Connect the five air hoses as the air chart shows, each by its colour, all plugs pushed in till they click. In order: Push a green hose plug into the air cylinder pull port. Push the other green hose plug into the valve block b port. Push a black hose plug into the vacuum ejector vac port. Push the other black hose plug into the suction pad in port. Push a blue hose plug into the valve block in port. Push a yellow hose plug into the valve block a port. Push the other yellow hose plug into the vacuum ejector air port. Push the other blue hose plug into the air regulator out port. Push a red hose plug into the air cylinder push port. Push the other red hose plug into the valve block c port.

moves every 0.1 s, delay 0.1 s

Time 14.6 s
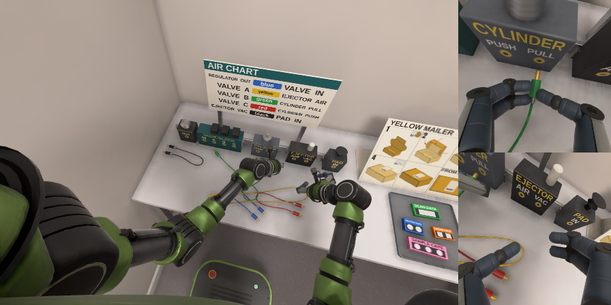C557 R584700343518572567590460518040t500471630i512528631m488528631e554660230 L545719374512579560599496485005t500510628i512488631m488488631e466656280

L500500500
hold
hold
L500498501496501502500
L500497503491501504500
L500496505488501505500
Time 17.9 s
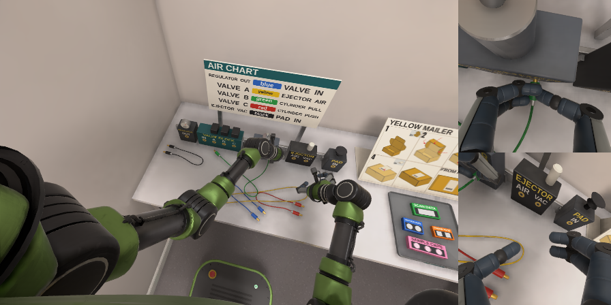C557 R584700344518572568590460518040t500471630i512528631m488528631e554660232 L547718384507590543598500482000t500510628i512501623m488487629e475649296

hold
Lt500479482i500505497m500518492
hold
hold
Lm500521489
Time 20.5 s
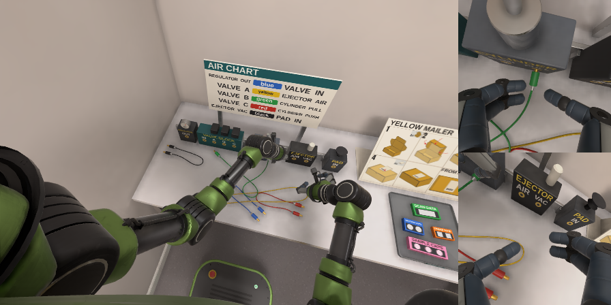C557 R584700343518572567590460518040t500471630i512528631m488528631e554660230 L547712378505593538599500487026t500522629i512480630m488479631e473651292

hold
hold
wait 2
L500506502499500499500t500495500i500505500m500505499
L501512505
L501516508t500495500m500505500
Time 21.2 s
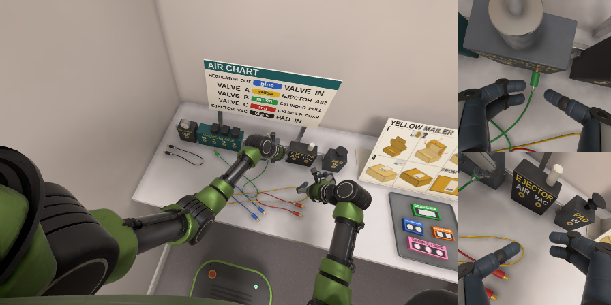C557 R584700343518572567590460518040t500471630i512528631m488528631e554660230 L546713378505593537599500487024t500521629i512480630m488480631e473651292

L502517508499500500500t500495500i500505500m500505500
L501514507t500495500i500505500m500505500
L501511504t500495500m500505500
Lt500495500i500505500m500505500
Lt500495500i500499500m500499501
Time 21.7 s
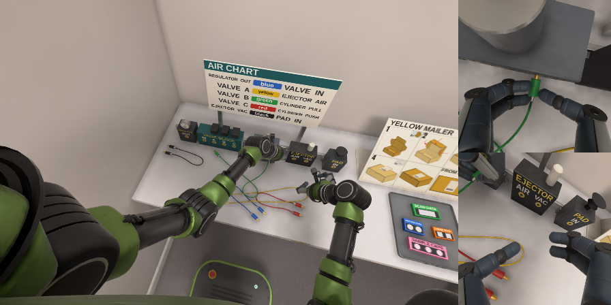C557 R584700343518572567590460518040t500471630i512528631m488528631e554660230 L547719381505593536599500487009t500513629i512487631m488487630e475648296

Lt500493495i500506497m500505498
Lt500486488i500513492m500511493
L500501502t500481483i500519488m500517490
hold
Li500519489
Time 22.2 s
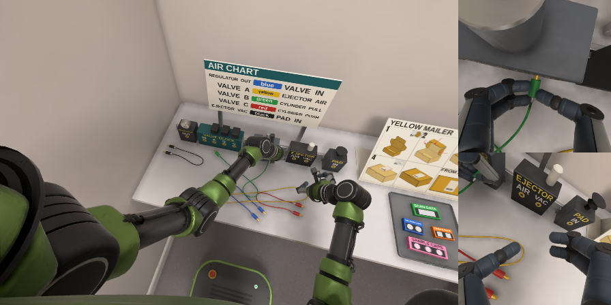C557 R584700343518572567590460518040t500471630i512528631m488528631e554660231 L547720381505593536599500487005t500509627i512487630m488488629e476648297

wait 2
L500500503
L501499505
L501499508501501500500
L502498510
L502497512
L503497515
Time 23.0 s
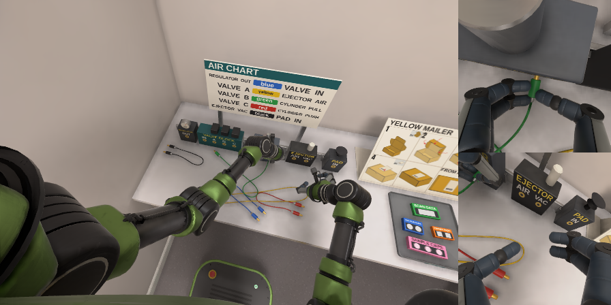C557 R584700344518572568590460518040t500471630i512528631m488528631e554660232 L547720382505593536599500486005t500509627i512486630m488488629e477647298

L503496517
L504496519
L504495521
L504495522
L500502503500500500500
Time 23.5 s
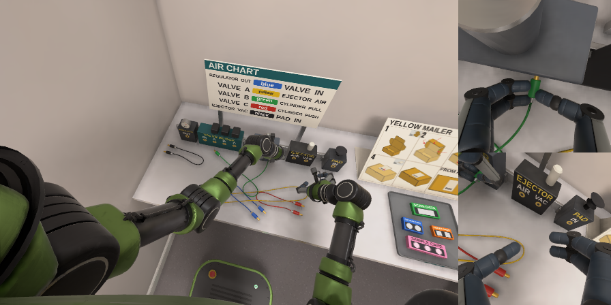C557 R584700344518571568590460518040t500471630i512528631m488528631e555660233 L548720383505594535599500486005t500509626i512486630m488487629e478647301

hold
hold
hold
hold
hold
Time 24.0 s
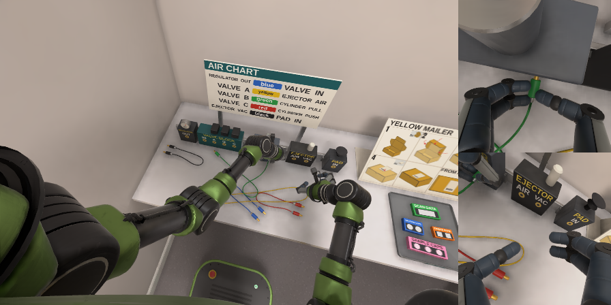C557 R584700344518572567590460518040t500471630i512528631m488528631e554660231 L547720382505594535599500486005t500509626i512486630m488488629e477647298

L501499505
L501497506
hold
hold
hold
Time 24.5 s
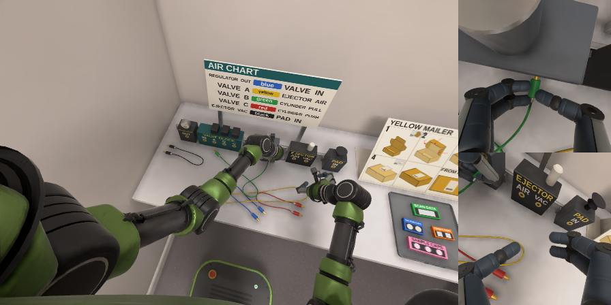C557 R584700344518572567590460518040t500471630i512528631m488528631e554660231 L547720382504594534599501486005t500509626i512486631m488488629e477647298

L501496508
L502496509
L502495512
L502494513
hold
hold
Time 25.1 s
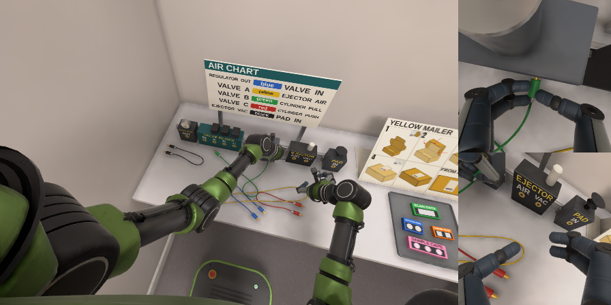C557 R584700344518571568590460518040t500471630i512528631m488528631e554660232 L547720382504594534599501486005t500509626i512486631m488488629e477647300

L502495513
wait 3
L502495514
L503495515
L503495516
L503495517
L503495518
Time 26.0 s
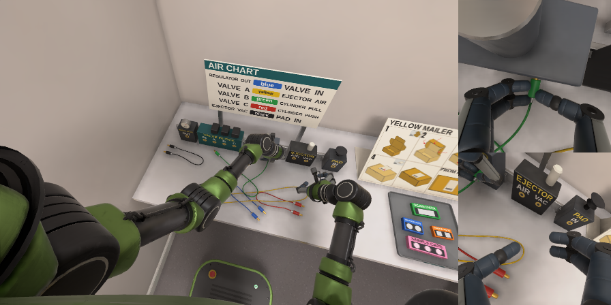C557 R584700344518571568590460518040t500471630i512528631m488528631e554660232 L548720383504594533599501486005t500509626i512486631m488488629e478646301

hold
hold
hold
hold
L502496516
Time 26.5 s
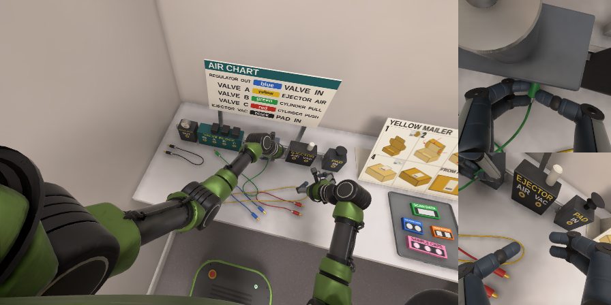C557 R584700344518571568590460518040t500471630i512528631m488528631e554660232 L548719384504594534599501486005t500509626i512487631m488488629e478646301

L503496517
L503496518
hold
hold
hold
L501498508t500483488i500518489m500516492
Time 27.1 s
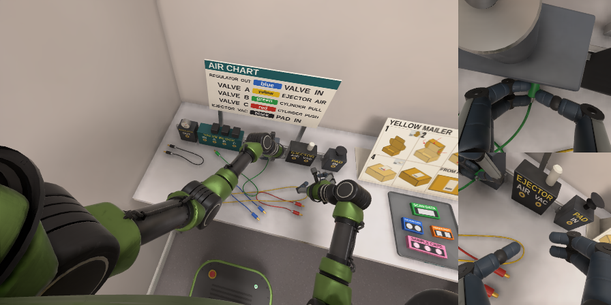C557 R584700344518571568590460518040t500471630i512528631m488528631e555660233 L548719384504594533599501486005t500509626i512486631m488488629e479645302

L500499500t500491493i500511493m500509496
L499498497t500507500i500497498m500495500
L499495496t500518503i500487500m500486502
L498492494502500497500t500521504i500484500m500483502
L496488491504500494500m500485502
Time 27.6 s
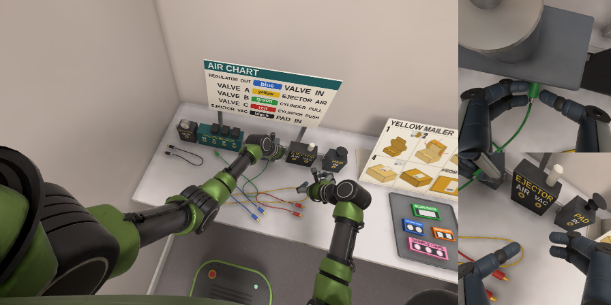C557 R584701343518572567590460518040t500471630i512528631m488528631e554660230 L547719382505594535599500486020t500519628i512481630m488481629e476647297

L493485487507499488500t500507501i500494500m500493501
L490482485510498484500m500498500
L486482484512497480500
L482481484512497479500m500501500
L476481482511495478500
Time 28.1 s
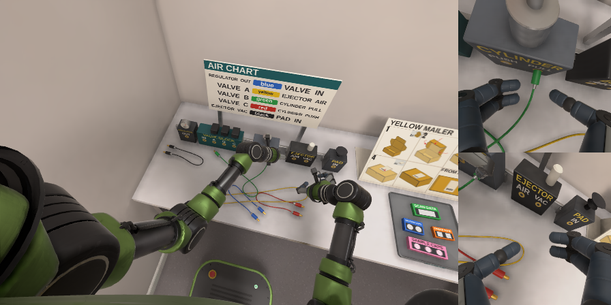C557 R584700343518572567590460518040t500471630i512528631m488528631e554660230 L545713378518588543598486487041t500530630i512472631m488471631e468654287

L469479481510493479500
L458478480508490481500
L450478480505488484500
L447481483504488486500
L451484486503490488500
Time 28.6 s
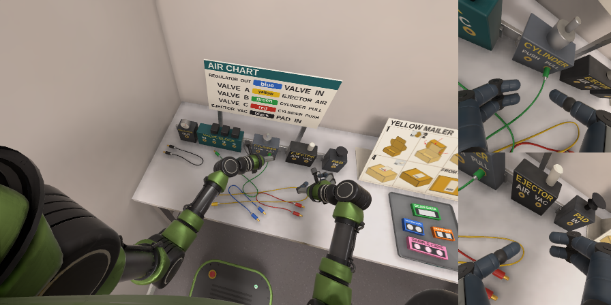C557 R584700343518572567590460518040t500471630i512528631m488528631e554660230 L531704371536574557592460495041t500530630i512472631m488472631e453659268

L460489491503493490500
L470492494503495493500
L482496497
hold
hold
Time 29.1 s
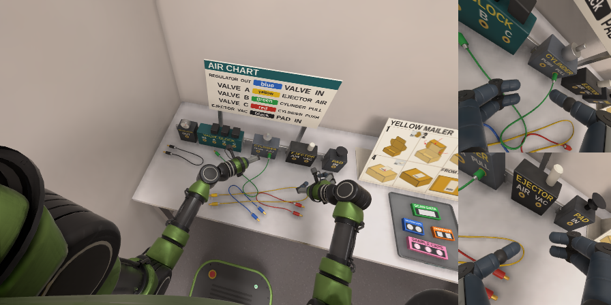C557 R584700343518572567590460518040t500471630i512528631m488528631e554660231 L518701368539569562587450501041t500530630i512472631m488472631e446660256

L498499499
hold
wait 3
B498500500
B495500500
B493500500
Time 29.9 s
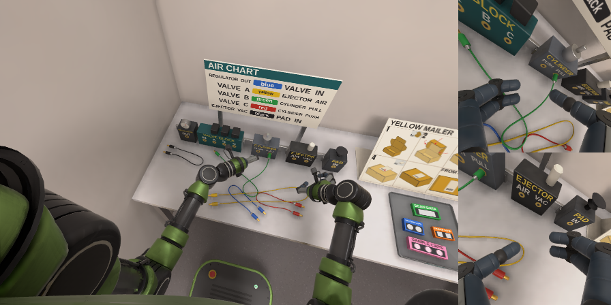C557 R584700343518572567590460518040t500471630i512528631m488528631e554660230 L517701368539568562587450501041t500530630i512472631m488472631e446660255

hold
hold
hold
hold
hold
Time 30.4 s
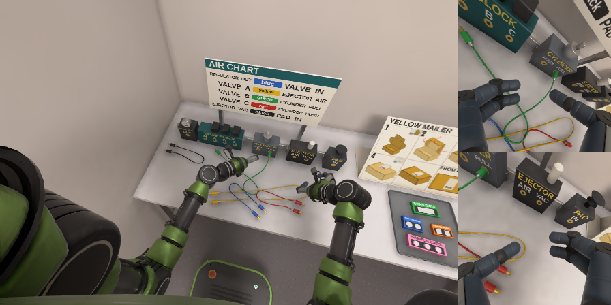C557 R584700344518572568590460518040t500471630i512528631m488528631e554660231 L518700369539568562587450501041t500530630i512472631m488472631e446660256

hold
hold
hold
hold
hold
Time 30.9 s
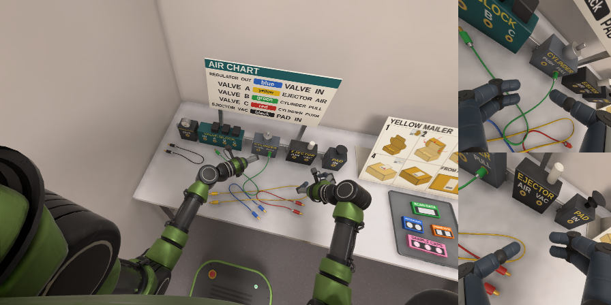C557 R584700343518572567590460518040t500471630i512528631m488528631e554660231 L517701368539568562587450501041t500530630i512472631m488472631e446660255

hold
hold
Re500503500 Le500503500
R499498498e500507501 L499498498e500507499
Re501512501 Le500512499
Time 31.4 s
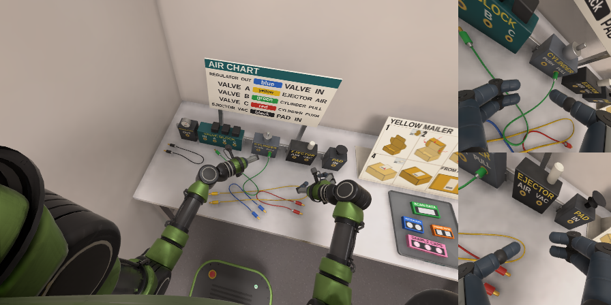C557 R584700343518572567590460518040t500471630i512528631m488528631e554660230 L517701368539568562587450501041t500530630i512472631m488472631e446660255

Re501515502 Le500515499
Re501519503 Le500519499
Re502522504 Le500522499
Re502525505 L500499499e500525500
Re503526506 Le500526500
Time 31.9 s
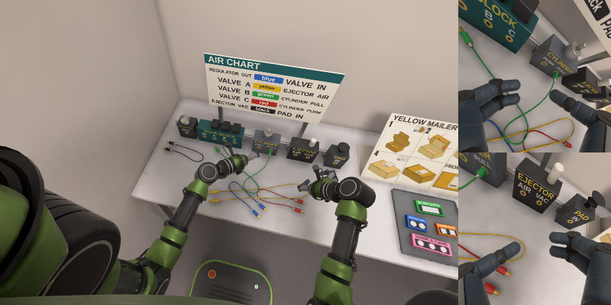C557 R584694343518572567590460518040t500471630i512528631m488528631e554660231 L517694368539568562587450501041t500530630i512472631m488472631e446660255

Re503527507 Le500527501
Re503528507 Le501528501
Re504528508 Le501529502
Re504529509 Le501529503
Re504529510 Le502529504
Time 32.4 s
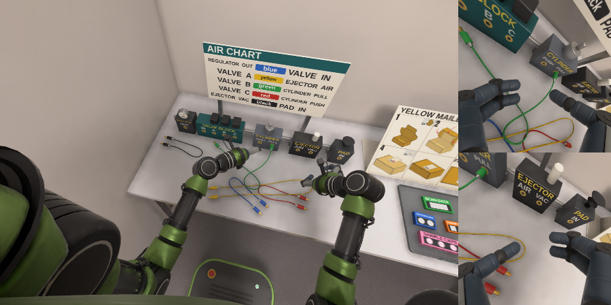C557 R584683343518572567590460518040t500471630i512528631m488528631e555660233 L517684368539568562587450501041t500530630i512472631m488472631e446660255

Re504527510 Le502528504
Re504524510 Le502525504
R500500499e504521509 L499500499e502522504
Re503517508 Le502518504
Re503514506 Le501514503
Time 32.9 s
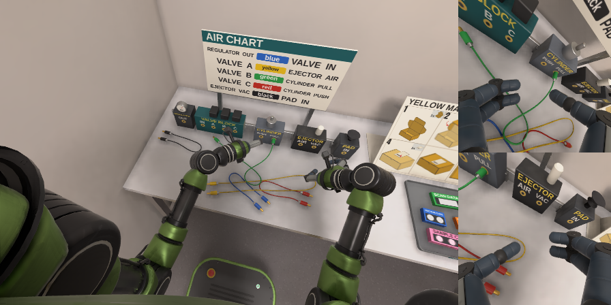C557 R584673343518572567590460518040t500471630i512528631m488528631e557660236 L517673368539568562587450501041t500530630i512472631m488472631e446660256

L500500500
hold
L500500499
hold
hold
R493501503 L492500502
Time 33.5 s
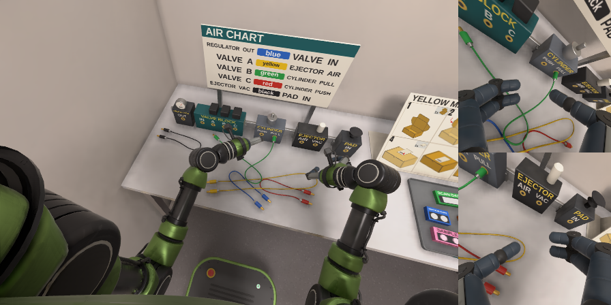C557 R584669343518572567590460518040t500471630i512528631m488528631e558660238 L517670368539568562587450501041t500530630i512472631m488472631e446660256

R485502507 L483499505500499501500
R473503513500499501500 L470499508500497502500
R463504518500497503500 L459499511500495504500
R453505523500495505500 L447499514500492505500
R446505526501493506500 L439500516500490506500
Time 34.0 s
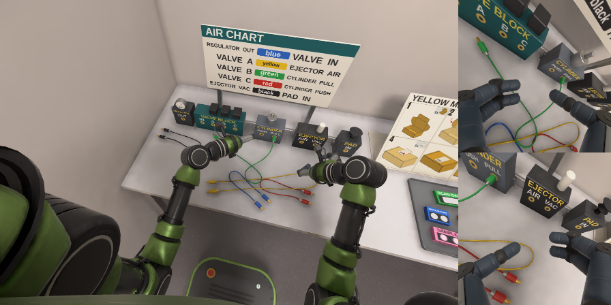C557 R576671348516572567590462520040t500471630i512528631m488528631e557660239 L508670371535569563588452504041t500530630i512472631m488472631e447660256

R441506528502492508500 L434500517501489506500
R439506529503491509500 L432500518501488506500
R439507529503490509500 L431499518501488506500
R439507529504490508500 L430499518501487506500
R438508529503491508500 L430499518501487506500
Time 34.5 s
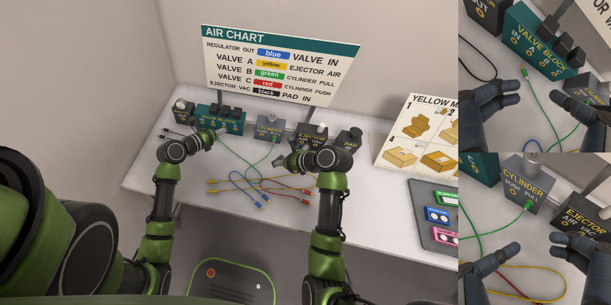C557 R553673360501571570591470529040t500471630i512528631m488528631e557659245 L482670379520570568590459516041t500530630i512472631m488472631e447660255

R438508529503491507500 L432499518502488507500
R438509529502491506500 L437499516502489507500
R439509530501492505500 L445499514502491506500
R439510530500492504500 L456499511501493504500
R439511530499493503500 L468499508
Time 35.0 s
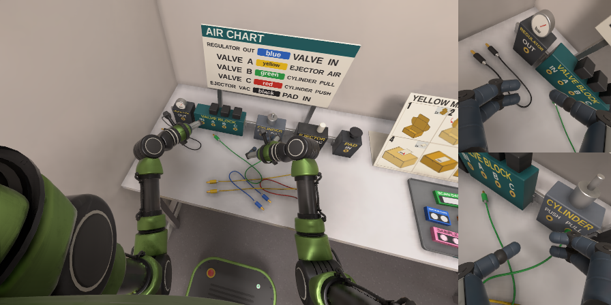C557 R529677372487569571589477538040t500471630i512528631m488528631e555657254 L457670386504570572589465529041t500530630i512472631m488472631e448660258

R439513530497493502500 L481499505
R439515529496493501500 L490499502
R440517529495493501500
R442518528495494501500
R448519525496495501500
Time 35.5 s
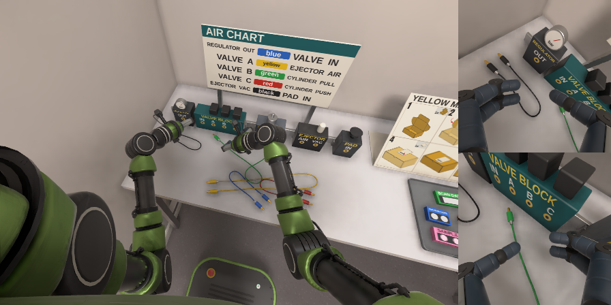C557 R505683384480572566586481547040t500471630i512528631m488528631e548652269 L450670388502570572589466531041t500530630i512472631m488472631e448660261

R455519521496496501500
R466517516 L501499498
R476514511
R486508506
hold
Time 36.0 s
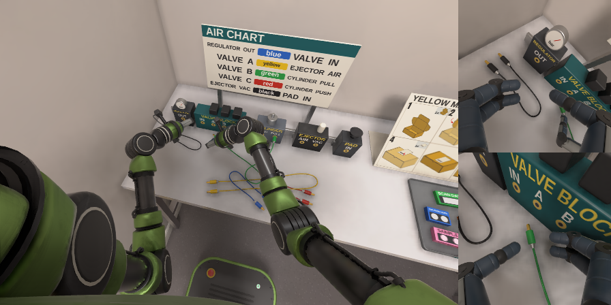C557 R489690392476575562584483552040t500471630i512528631m488528631e541644282 L450670388501570572589466531041t500530630i512472631m488472631e448660260

R498501500
hold
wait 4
R501498499 L502499499
hold
hold
